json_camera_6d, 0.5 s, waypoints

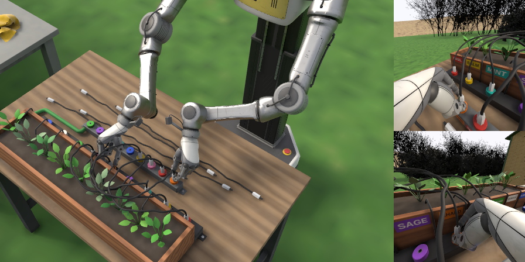R -314 115 1555, 2 96 27, -97 9 -24, 5, tips 16 36 134, 17 67 135, 7 46 77, -11 44 67. L -79 158 1523, -47 73 50, -38 -68 63, 3, tips 17 -39 134, 17 -67 136, 7 -49 68, -11 -47 60. Base. Camera 1340, 2 -64 -77
{"right": {"position": [-0.314, 0.115, 1.555], "rotation": [0.252, 0.252, -0.934, -0.967, 0.087, -0.237], "gripper": 0.005, "thumb": [0.016, 0.036, 0.134], "index": [0.017, 0.067, 0.135], "middle": [0.007, 0.046, 0.077], "ring": [-0.011, 0.044, 0.067]}, "left": {"position": [-0.079, 0.158, 1.523], "rotation": [-0.796, -0.112, -0.595, -0.378, -0.677, 0.632], "gripper": 0.003, "thumb": [0.017, -0.039, 0.134], "index": [0.017, -0.067, 0.136], "middle": [0.007, -0.049, 0.068], "ring": [-0.011, -0.047, 0.060]}, "base": [0.000, 0.000, 0.000]}

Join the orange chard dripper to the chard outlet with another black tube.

{"right": {"position": [-0.314, 0.103, 1.534], "rotation": [0.201, 0.298, -0.933, -0.975, 0.153, -0.161], "gripper": 0.009, "thumb": [0.016, 0.032, 0.135], "index": [0.016, 0.069, 0.136], "middle": [0.006, 0.047, 0.079], "ring": [-0.011, 0.044, 0.074]}, "left": {"position": [-0.081, 0.146, 1.502], "rotation": [-0.775, -0.102, -0.623, -0.379, -0.715, 0.588], "gripper": 0.008, "thumb": [0.016, -0.035, 0.134], "index": [0.016, -0.070, 0.135], "middle": [0.007, -0.050, 0.070], "ring": [-0.011, -0.046, 0.063]}, "base": [0.000, 0.000, 0.000]}
